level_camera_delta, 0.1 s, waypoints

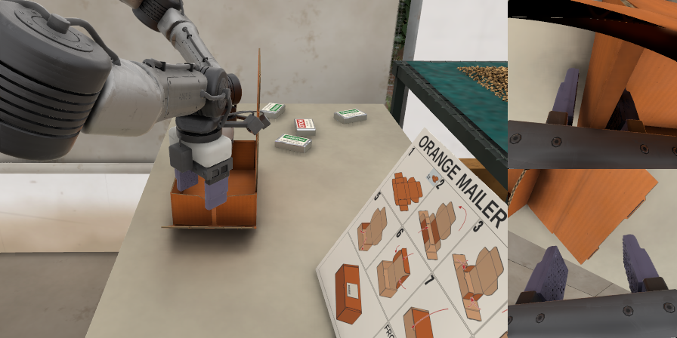R -84 390 688, -2 100 7, 70 7 -71, 62. L -72 511 1045, 0 100 0, 0 0 -100, 30. Base. Camera 539, 0 46 89, 100 -1 0

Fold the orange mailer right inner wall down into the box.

R499502471503523501500 L499509501501500500500 B500500500
